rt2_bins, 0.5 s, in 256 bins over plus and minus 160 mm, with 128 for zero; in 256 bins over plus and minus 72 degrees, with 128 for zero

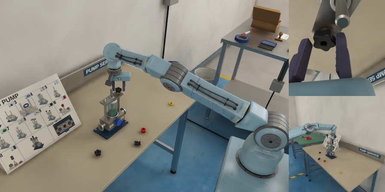R 769 -71 1013, -2 2 -100, 89 45 -1, 39. Base. Camera 220 840 1752, 32 -74 -59, -90 -42 5

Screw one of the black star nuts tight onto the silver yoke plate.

0 124 129 128 128 128 150 161 128 128 128
